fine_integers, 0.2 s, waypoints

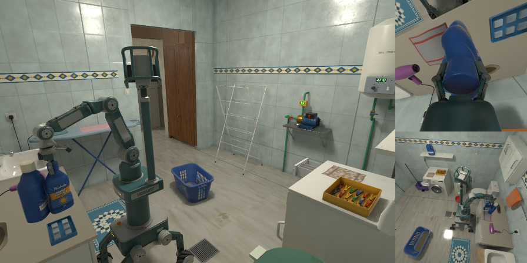R 453 112 1075, -1 0 -100, 30 95 0, 49. Base. Camera 516 1332 1553, -61 -74 -29, -76 65 -2
45341,11176,107506,-4770,-30905,-11,4854,0,0,0

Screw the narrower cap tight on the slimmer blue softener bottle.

45029,11016,108336,-5031,-30859,0,3987,13,8,2
